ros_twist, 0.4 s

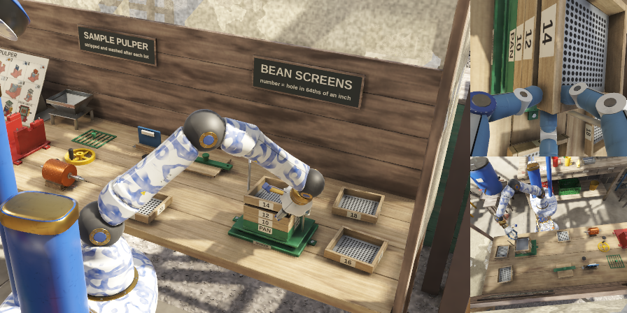R 455 -393 944, 60 27 -75, 73 -57 38, 14, tips 0 -15 144, 13 8 145, -13 7 144. Base. Camera -932 -564 1859, 86 21 -47, 25 -97 3

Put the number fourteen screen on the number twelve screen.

twist: {linear: {x: -0.005, y: -0.005, z: -0.024}, angular: {x: 0.06, y: -0.13, z: -0.02}}
gripper: {position: 0.000}
thumb: {thumb_x: 0.000, thumb_y: 0.000, thumb_z: 0.000}
index: {index_x: 0.000, index_y: 0.000, index_z: 0.000}
middle: {middle_x: 0.000, middle_y: 0.000, middle_z: 0.000}
cmd_vel: {linear: {x: 0.000, y: 0.000}, angular: {z: 0.000}}
